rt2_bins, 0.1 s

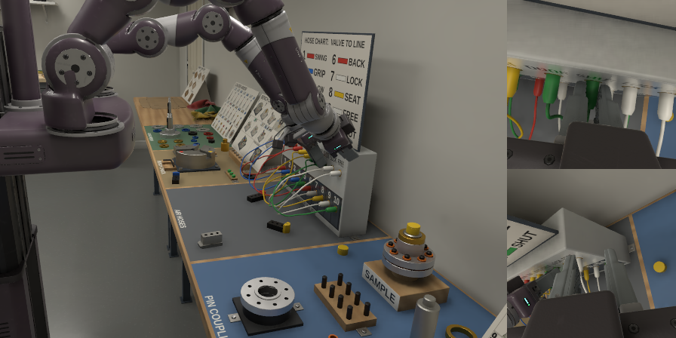R 633 -144 294, 74 39 -55, 0 -81 -58, 30. L 678 73 195, 56 -1 -83, -2 -100 0, 14. Base. Camera 100 -973 550, 32 89 -31, 95 -32 4

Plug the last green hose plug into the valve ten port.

0 128 128 128 128 128 128 175 129 128 128 128 128 128 255 128 128 128
